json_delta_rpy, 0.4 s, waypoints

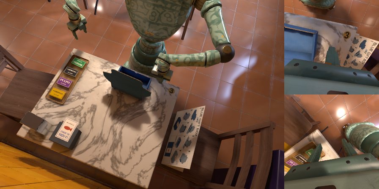R 283 -428 865, -1 2 -100, -93 37 1, 66. L 431 169 878, 0 10 -100, 8 99 10, 0. Base. Camera 979 149 1857, -40 -5 -92, -32 94 8

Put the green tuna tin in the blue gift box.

{"right": {"position": {"x": 0.0, "y": 0.0, "z": -0.2}, "rotation": {"roll": 0.0, "pitch": 0.0, "yaw": -0.1}}, "left": {"position": {"x": -0.9, "y": 0.3, "z": 0.1}}, "base": {"forward": 13.5, "left": -15.7, "turn_left": 4.0}}
